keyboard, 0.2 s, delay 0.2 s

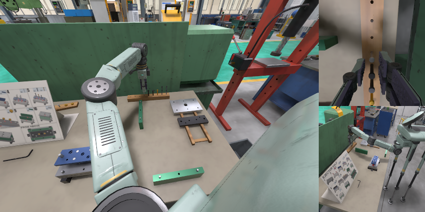R -107 409 632, 0 100 0, -12 0 99, 23. Base. Camera 504, 0 67 74, 100 0 0

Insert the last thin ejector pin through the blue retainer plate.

> d1 f1
